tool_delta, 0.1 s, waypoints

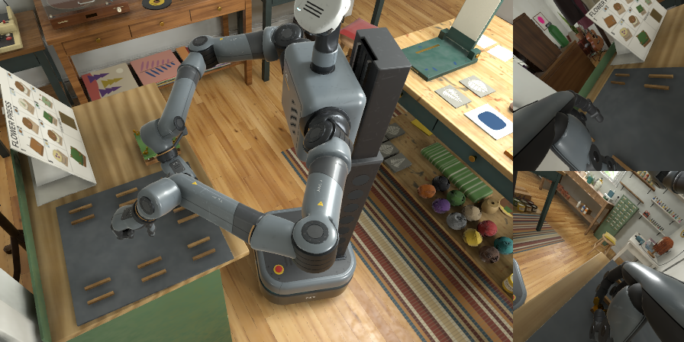R -209 996 706, 4 100 -6, 64 -7 -77, 1, tips 16 32 107, 25 56 109, 6 44 64, -13 42 57. L -317 895 507, 1 100 1, 100 -1 -10, 37, tips 17 -10 123, 27 -82 125, 6 -44 75, -13 -41 67. Base. Camera 1046, 0 78 62, 100 0 0

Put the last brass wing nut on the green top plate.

R516451466500500502499t502507497i499493496m500501499r500501499 L499500499500500500499t500499501i500500500m500500500r500500500 B500500500
